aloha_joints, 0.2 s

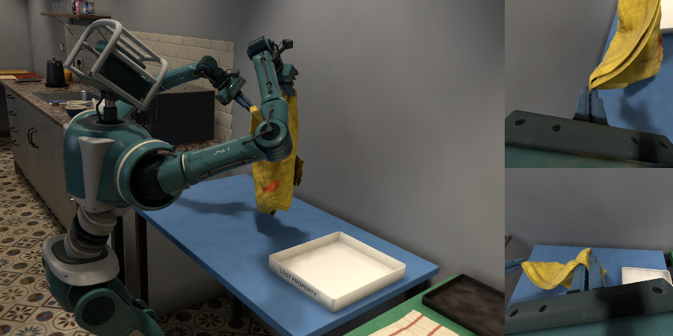R joints 114 39 -62 91 77 -92 -145, 540 -171 1312, 76 19 -62, 27 -96 4, 3. L joints 116 32 -82 94 -96 70 -26, 557 49 1224, 67 -36 -65, -72 -9 -69, 2. Torso joints 355. Base. Camera -413 -1198 1507, 59 74 -31, 79 -61 5
[2.019, 0.557, -1.424, 1.636, -1.680, 1.230, -0.449, 0.02, 1.986, 0.676, -1.083, 1.595, 1.338, -1.609, -2.532, 0.02, 0.355, 0.000, 0.000, 0.000]

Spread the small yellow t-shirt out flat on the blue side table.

[2.070, 0.560, -1.415, 1.620, -1.640, 1.312, -0.481, 0.01, 1.959, 0.705, -1.047, 1.598, 1.424, -1.577, -2.634, 0.04, 0.355, 0.000, 0.000, 0.000]
